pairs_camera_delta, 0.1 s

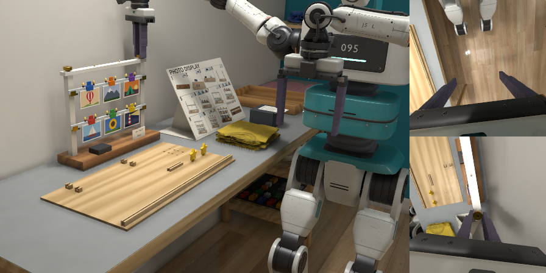R -239 -305 1673, -3 95 32, -64 -27 72, 27. L 249 -28 1101, -3 95 31, 85 19 -49, 128. Base. Camera 574, 3 -95 -31

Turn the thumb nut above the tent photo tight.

R: position x=+0 y=+1 z=+0 rotation rx=-0.3 ry=+21.3 rz=+7.4 grip=+21 | L: position x=+0 y=+0 z=+0
